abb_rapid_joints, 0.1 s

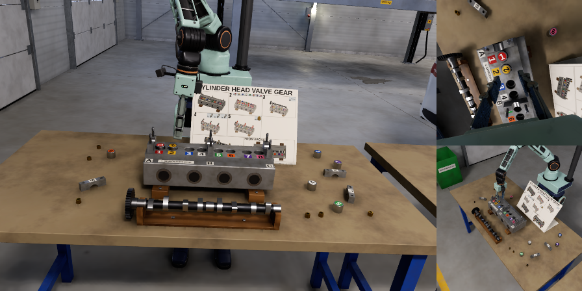R joints 41 46 44 96 -45 55 -68, 545 -121 990, 0 -10 -99, -100 1 0, 49. Torso joints 446. Base. Camera 1583 -66 1387, -92 7 -39, 4 100 7
MoveAbsJ [40.6,45.8,43.5,96.3,-44.8,55.5,-67.8], vmax, fine, tool0;
g_MoveTo 48.5;
Set_torso [446.5];
Set_base [0.0,0.0,0.0];

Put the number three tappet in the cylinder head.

MoveAbsJ [39.6,41.8,46.4,100.3,-42.4,56.3,-63.2], vmax, fine, tool0;
g_MoveTo 49.2;
Set_base [-0.2,0.1,0.0];
